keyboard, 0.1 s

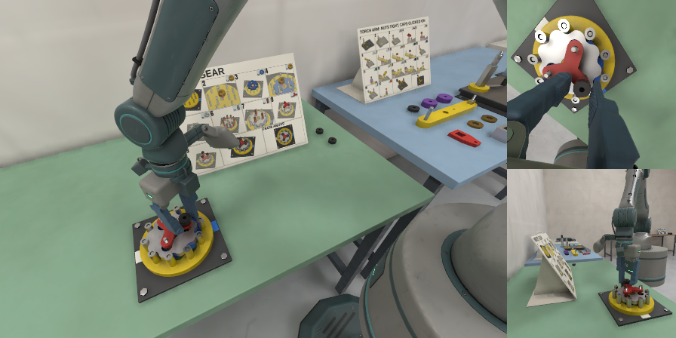R -159 420 301, 0 100 0, 52 0 85, 34. Camera 499, -2 69 72, 100 4 0

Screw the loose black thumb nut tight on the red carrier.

> e2 x16
